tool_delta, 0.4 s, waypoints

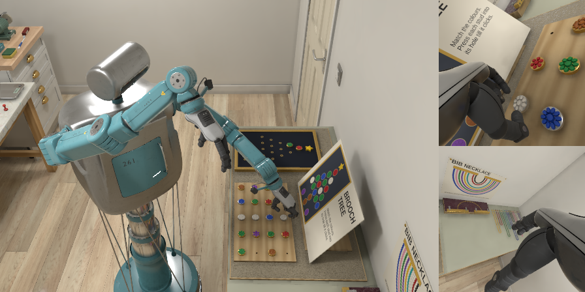R -36 766 851, 0 100 0, 61 0 -79, 96, tips 15 -12 123, 21 106 124, 4 106 125. L 230 1348 1119, 0 100 1, -82 0 57, 23, tips 16 -20 106, 16 -73 107, 6 -44 74. Base. Camera 1386, -2 65 76, 100 3 0

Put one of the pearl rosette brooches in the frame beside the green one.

R501499500500500500500 L503496506501500503501t500501500i500500501m500500500 B500500500
